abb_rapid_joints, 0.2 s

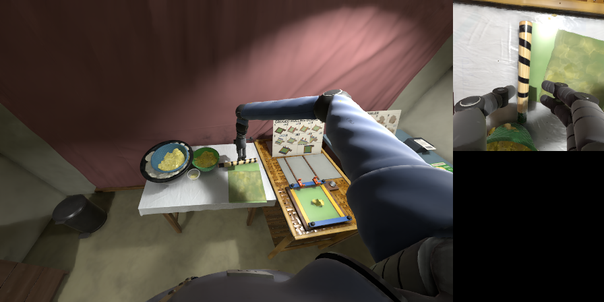R joints 83 29 -110 75 -66 0 -45, 871 -228 113, -1 0 -100, -100 -3 1, 48, tips 0 -36 176, 15 34 178, -15 34 178. Torso joints 872. Base. Camera 139 -17 935, 69 -11 -72, -16 -99 0
MoveAbsJ [83.2,29.5,-110.1,74.8,-65.9,0.2,-45.1], vmax, fine, tool0;
g_MoveTo 47.6;
Set_thumb [0.0,-35.8,176.4];
Set_index [15.2,34.2,178.2];
Set_middle [-15.2,34.3,178.1];
Set_torso [871.9];
Set_base [0.0,0.0,0.0];

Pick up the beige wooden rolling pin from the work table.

MoveAbsJ [81.7,28.1,-111.4,72.5,-63.3,-0.1,-45.7], vmax, fine, tool0;
g_MoveTo 47.4;
Set_thumb [0.0,-35.9,176.4];
Set_index [15.2,34.1,177.7];
Set_middle [-15.2,34.9,177.8];
Set_torso [871.0];
Set_base [0.1,0.0,0.0];
